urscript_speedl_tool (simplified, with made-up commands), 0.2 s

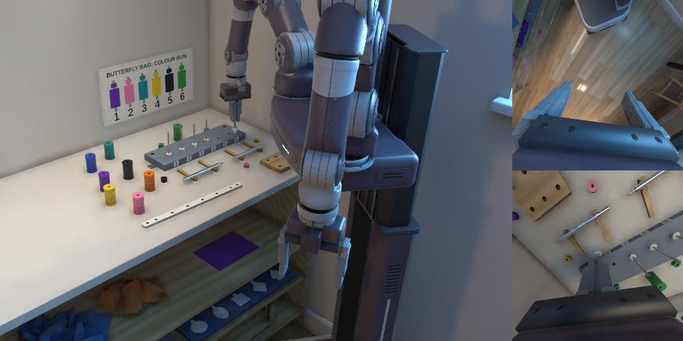R -44 782 1792, 0 100 0, -90 0 -43, 4. L 125 665 824, 0 100 1, 95 0 -31, 94. Base. Camera 1704, 2 48 88, 100 -4 0

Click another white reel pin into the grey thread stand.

right: speedl(in_tool([-0.177, 0.106, 0.015, 0.02, 0.01, -0.24]), a=5)
right: rq_move(255)
left: speedl(in_tool([0.000, 0.000, 0.000, 0.00, 0.00, 0.00]), a=5)
left: rq_move(0)
set_base([0.000, 0.000, 0.00])
